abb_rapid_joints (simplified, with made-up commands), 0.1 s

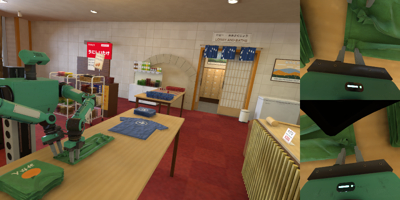R joints 108 36 -125 123 -118 60 93, 542 -147 31, 40 3 -92, 6 -100 -1, 29. L joints 88 -9 -99 52 94 -82 -116, 666 -138 30, 0 0 -100, -6 100 0, 29. Torso joints 548. Base. Camera 1372 -767 593, -39 90 -20, 91 41 10
T_ROB_R: MoveAbsJ [107.9,36.2,-125.3,122.8,-117.9,59.6,92.5], v10, fine, tool0;
T_ROB_R: g_MoveTo 29.1;
T_ROB_L: MoveAbsJ [88.0,-8.6,-99.0,51.8,93.7,-82.0,-116.4], v10, fine, tool0;
T_ROB_L: g_MoveTo 29.4;
Set_torso [548.2];
Set_base [0.0,0.0,0.0];

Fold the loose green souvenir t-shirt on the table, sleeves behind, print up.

T_ROB_R: MoveAbsJ [106.8,36.0,-125.4,122.6,-119.2,59.4,93.1], v60, fine, tool0;
T_ROB_L: MoveAbsJ [87.3,-8.6,-99.2,51.7,93.2,-81.5,-116.4], v60, fine, tool0;
